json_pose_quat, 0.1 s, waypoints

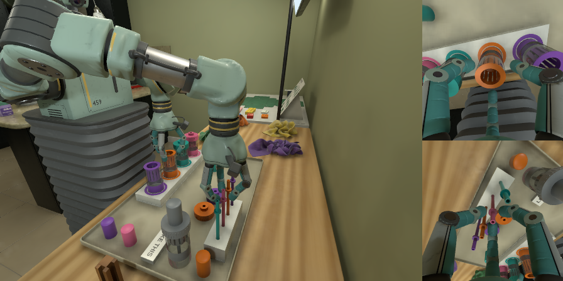R 626 -188 145, 0 0 -100, -100 1 0, 24, tips 0 -20 146, 17 10 146, -18 10 147. L 366 -21 128, 0 1 -100, 32 -95 -1, 65, tips 0 40 146, 35 -20 147, -37 -21 147. Base. Camera 739 -537 431, -35 85 -39, 93 37 -2
{"right": {"position": [0.626, -0.188, 0.145], "rotation": [0.000, -0.703, 0.711, 0.001], "gripper": 0.024, "thumb": [0.000, -0.020, 0.146], "index": [0.017, 0.010, 0.146], "middle": [-0.018, 0.010, 0.147]}, "left": {"position": [0.366, -0.021, 0.128], "rotation": [0.003, -0.987, -0.160, 0.001], "gripper": 0.065, "thumb": [0.000, 0.040, 0.146], "index": [0.035, -0.020, 0.147], "middle": [-0.037, -0.021, 0.147]}, "base": [0.000, 0.000, 0.000]}

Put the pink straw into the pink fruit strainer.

{"right": {"position": [0.627, -0.189, 0.145], "rotation": [0.002, -0.709, 0.706, 0.000], "gripper": 0.015, "thumb": [0.000, -0.016, 0.146], "index": [0.013, 0.008, 0.146], "middle": [-0.013, 0.007, 0.146]}, "left": {"position": [0.368, -0.017, 0.137], "rotation": [0.001, -0.987, -0.158, 0.002], "gripper": 0.064, "middle": [-0.034, -0.020, 0.147]}}
